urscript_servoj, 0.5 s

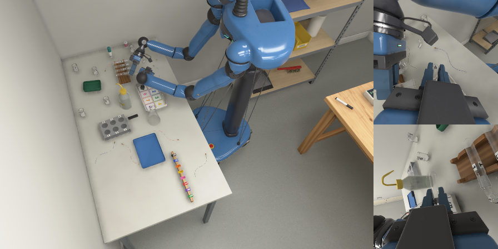R joints 13 19 91 47 -84 7, 643 -182 110, 49 63 -60, -2 -68 -73, 17. L joints -24 32 73 53 -93 -95, 522 -176 117, -23 -77 -60, -84 47 -28, 16. Torso joints 632. Base. Camera 557 1199 1616, -12 -51 -85, -98 18 3
servoj([0.2311, 0.3402, 1.5938, 0.8173, -1.4722, 0.1277]) # right
rq_move(209) # right
servoj([-0.4202, 0.5547, 1.2671, 0.9205, -1.6169, -1.6507]) # left
rq_move(211) # left
set_torso([0.632])
set_base([0.000, 0.000, 0.0000])

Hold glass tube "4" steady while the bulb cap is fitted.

rq_move(255) # right
servoj([-0.4169, 0.6174, 1.1621, 0.9305, -1.6330, -1.6872]) # left
rq_move(255) # left
set_base([0.000, 0.000, 0.0001])
